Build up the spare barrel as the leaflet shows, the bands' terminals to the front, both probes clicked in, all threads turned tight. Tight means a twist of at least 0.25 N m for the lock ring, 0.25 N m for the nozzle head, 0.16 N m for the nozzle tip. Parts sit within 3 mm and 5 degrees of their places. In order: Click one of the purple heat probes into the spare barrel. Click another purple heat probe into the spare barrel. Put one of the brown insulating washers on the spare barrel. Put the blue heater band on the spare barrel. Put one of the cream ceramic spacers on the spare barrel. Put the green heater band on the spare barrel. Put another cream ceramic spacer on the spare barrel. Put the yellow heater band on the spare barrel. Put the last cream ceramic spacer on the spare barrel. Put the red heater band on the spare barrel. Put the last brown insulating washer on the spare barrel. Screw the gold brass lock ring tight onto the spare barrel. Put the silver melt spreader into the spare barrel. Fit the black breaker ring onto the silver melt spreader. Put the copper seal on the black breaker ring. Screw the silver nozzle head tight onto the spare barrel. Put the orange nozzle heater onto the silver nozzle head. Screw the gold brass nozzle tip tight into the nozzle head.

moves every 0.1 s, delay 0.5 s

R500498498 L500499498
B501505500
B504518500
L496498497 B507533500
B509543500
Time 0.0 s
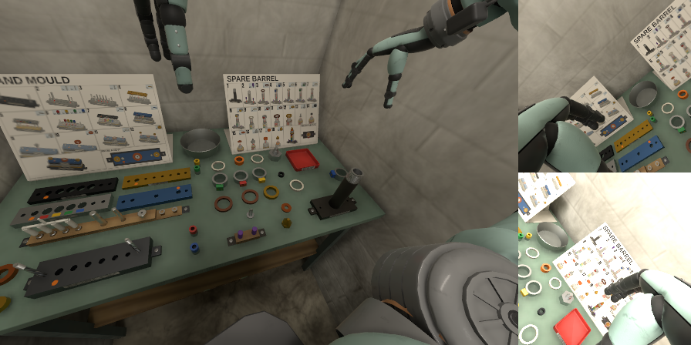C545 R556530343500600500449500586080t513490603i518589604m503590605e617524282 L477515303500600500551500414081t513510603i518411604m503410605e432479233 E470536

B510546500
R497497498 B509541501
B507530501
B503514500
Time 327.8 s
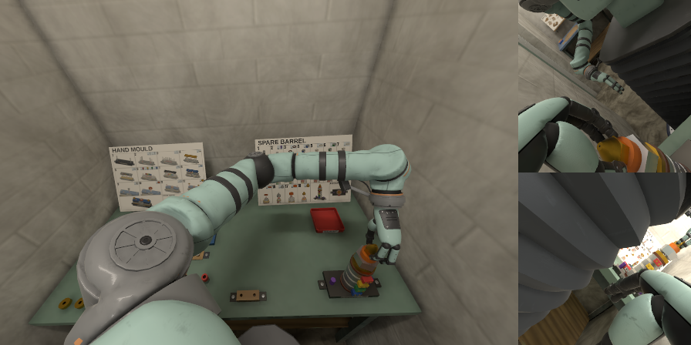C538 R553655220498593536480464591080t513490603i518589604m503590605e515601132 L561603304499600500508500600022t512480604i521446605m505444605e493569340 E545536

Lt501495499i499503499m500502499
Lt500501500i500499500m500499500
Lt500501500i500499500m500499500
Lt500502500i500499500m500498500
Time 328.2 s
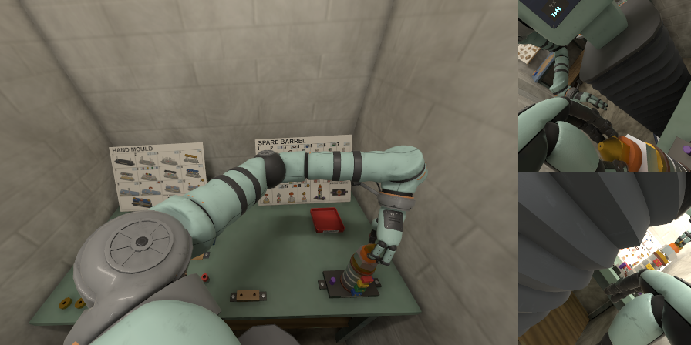C538 R553655220498593536480464591080t513490603i518589604m503590605e515601132 L561603304499600500527500596022t512480604i521446605m505445605e500566337 E545536

Lt500502500i500498500m500498500
Lt500506500i500493500m500494500
Li499490500m500491500
Lt500504500i499492500m500494500
Li499496500
L499499499500496500500
L499499499500477500500
L499498499500456500500
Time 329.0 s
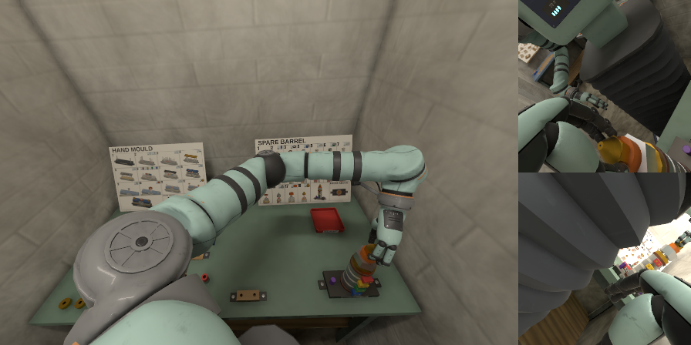C538 R553655220498593536480464591080t513490603i518589604m503590605e515601132 L561603304499600500527500596030t512484604i521442605m505440605e500566337 E545536

L498498500500448500500
L498499501500446499500e461510513
L499499500500445499500
L500498499500445499500
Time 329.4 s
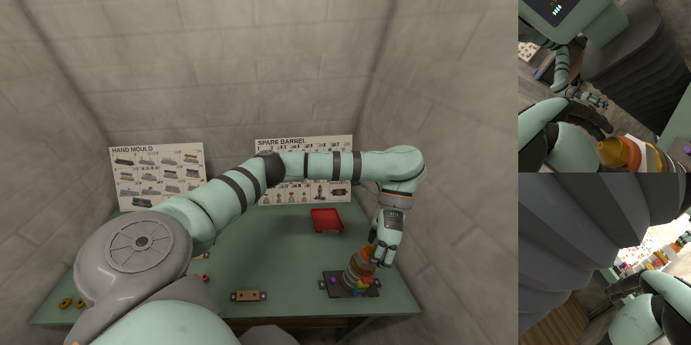C538 R553655220498593536480464591080t513490603i518589604m503590605e515601132 L561603304499600500524500597041t512487604i520434606m505434605e499566337 E545536

L500498499500446499500e481494507
L500498499499446499500
L500499499499446499500
L500498500500446499500
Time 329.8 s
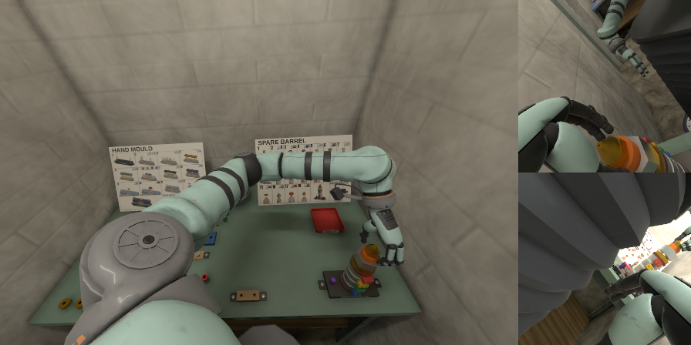C538 R553655220498593536480464591080t513490603i518589604m503590605e516601132 L561603304498600501453499588041t512488604i520434606m505434605e484570343 E545536

L500498500501445500500
L500497499501445500500
L500497499501446500500
L500497500502450500500
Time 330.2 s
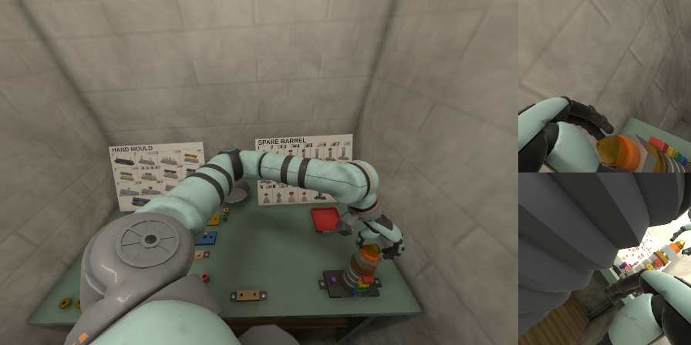C538 R553654220498593536480464591080t513490603i518589604m503590605e516601132 L561603304498600499403499525041t512488604i520434606m505434605e476567346 E545536

L500497501502468500500
Le511491494
hold
L498498500501500500500
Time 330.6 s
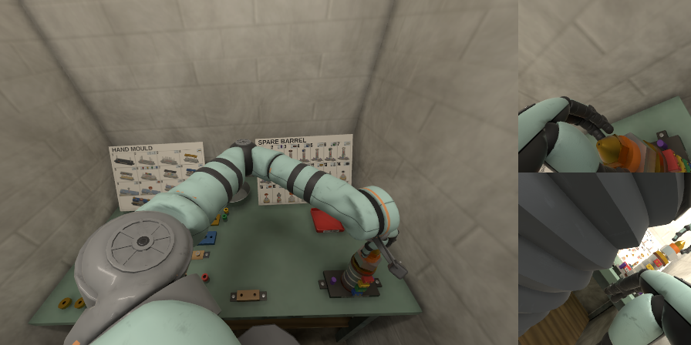C538 R553654220498593536480464591080t513490603i518589604m503590605e516601132 L561603304499600498417498445041t512488604i520434606m505434605e488561344 E545536

hold
hold
Lt500497500i500503500m500503500
L499499500t500494500i500506500m500505500
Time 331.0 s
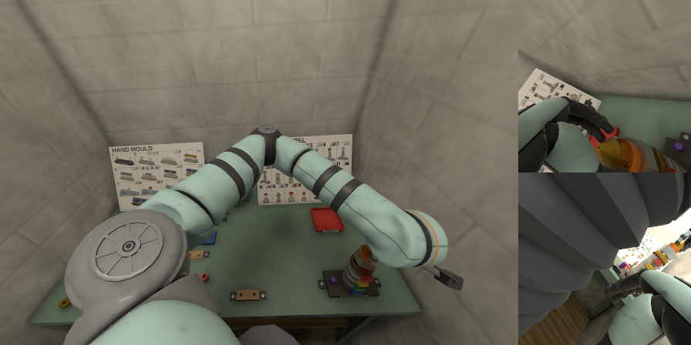C538 R553655220498593537480464591080t513490603i518589604m503590605e515601132 L561603305501600499452499412041t512488604i520434606m505434605e499551339 E545536

Lm500505500
Lt500495500i500506500m500505500
Lt500496500i500506500m500505500
Lt500501500i500506500m500505500
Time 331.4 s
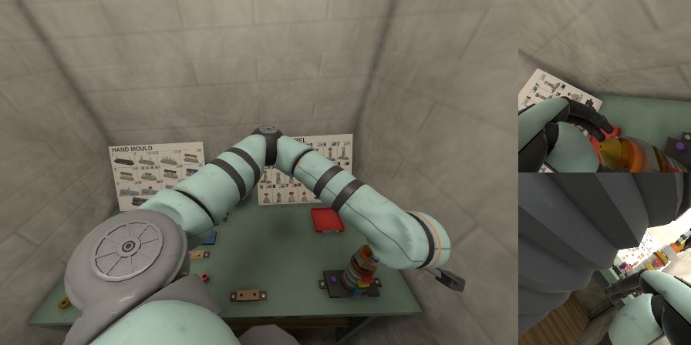C538 R553654220498593536480464591080t513490603i518589604m503590605e515601132 L561603304501600500452500412041t512488604i520434606m505434605e500551339 E545536

Li500506500m500505500
Li500501500m500505500
Lt501493499i499504499m500502499
Lt502481496i498510497m500507497
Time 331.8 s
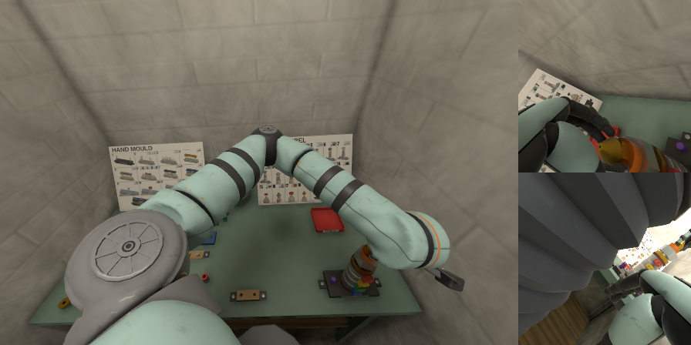C538 R553654220498593536480464591080t513490603i518589604m503590605e515601132 L561603305500600500452500412030t512482604i520440606m505440605e500551339 E545536

Lt503470490i497515494m499512494
Lt503469488i498517493m499514493
L499498499500503500500t503469488i498518493m499516493
L499498499499521500500
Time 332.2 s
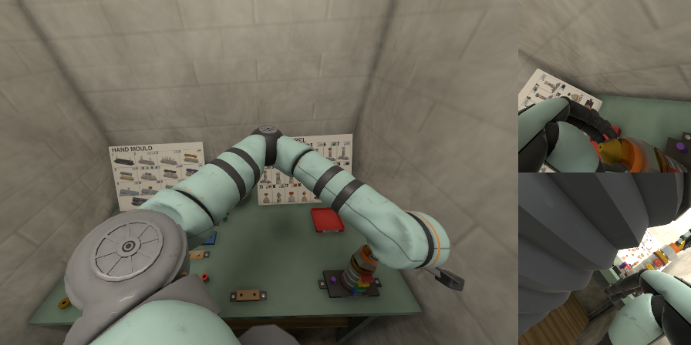C538 R553654220498593536480464591080t513490603i518589604m503590605e515601132 L561603305500600500452500412026t512483604i521445606m505445606e500551339 E545536

L499499498499541500500
L498499499500549500500m499515493
L498499499500551499500
L498499498499551499500
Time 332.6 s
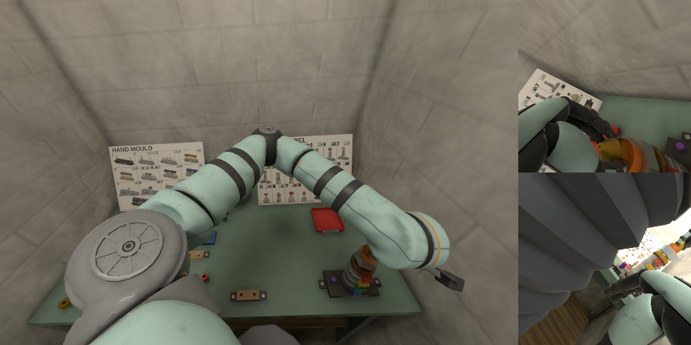C538 R553654220498593536480464591080t513490603i518589604m503590605e515601132 L561603305500600500451500413022t512480604i520446605m505445605e500551339 E545536

L499499499500551499500
L499499500499551499500
L499499500499551500500e494507499
L499499500499551500500
